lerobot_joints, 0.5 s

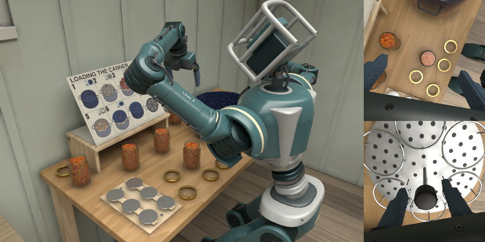R joints 88 87 -89 56 -90 89 -142, 329 -713 129, -1 0 -100, -94 -34 1, 54. L joints -43 146 80 101 136 -79 -14, 377 47 403, 6 -35 -93, -99 -16 -1, 110. Torso joints 308. Base. Camera -295 880 765, 56 -69 -45, -77 -64 1
{"right_j1.pos": 88.0, "right_j2.pos": 87.2, "right_j3.pos": -89.3, "right_j4.pos": 55.6, "right_j5.pos": -89.6, "right_j6.pos": 89.1, "right_j7.pos": -141.8, "right_grip.pos": 49, "left_j1.pos": -43.1, "left_j2.pos": 146.1, "left_j3.pos": 79.9, "left_j4.pos": 101.1, "left_j5.pos": 135.8, "left_j6.pos": -78.7, "left_j7.pos": -13.9, "left_grip.pos": 100, "t1.pos": 308.2, "forward.pos": 0.0, "left.pos": 0.0, "turn_left.pos": 0.0}

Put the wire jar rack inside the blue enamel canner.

{"right_j1.pos": 88.0, "right_j2.pos": 87.2, "right_j3.pos": -89.3, "right_j4.pos": 55.5, "right_j5.pos": -89.6, "right_j6.pos": 89.1, "right_j7.pos": -141.8, "right_grip.pos": 16, "left_j1.pos": -43.1, "left_j2.pos": 146.1, "left_j3.pos": 79.9, "left_j4.pos": 101.1, "left_j5.pos": 135.8, "left_j6.pos": -78.7, "left_j7.pos": -13.9, "left_grip.pos": 100, "t1.pos": 308.2, "forward.pos": -0.3, "left.pos": 0.0, "turn_left.pos": 0.0}
